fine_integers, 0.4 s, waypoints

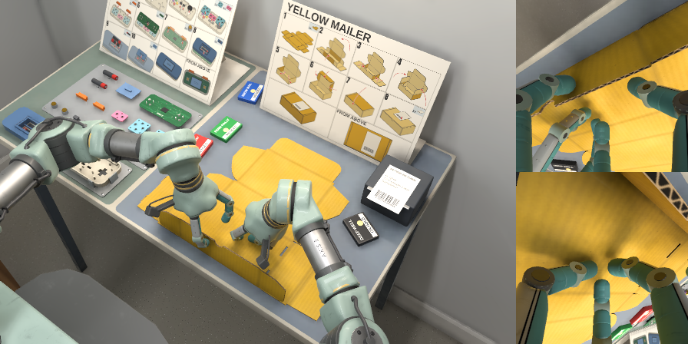R 530 -42 21, 1 47 -88, -1 88 47, 14, tips 0 -14 145, 14 8 147, -14 8 147. L 480 24 59, 8 -16 -98, 2 99 -15, 61, tips 0 38 147, 35 -19 146, -33 -19 147. Base. Camera 24 -425 1015, 52 36 -78, 57 -82 0
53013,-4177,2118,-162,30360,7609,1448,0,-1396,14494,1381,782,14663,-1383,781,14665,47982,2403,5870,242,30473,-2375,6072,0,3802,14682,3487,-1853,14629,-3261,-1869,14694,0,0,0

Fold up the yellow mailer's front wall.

52859,-4149,1035,-127,30452,7595,2915,0,-3597,15241,1377,768,14666,-1378,767,14668,52251,2486,3537,146,30705,-1764,4777,0,3795,14685,2302,-1778,14528,-3295,-1879,14700,-11,-2,0
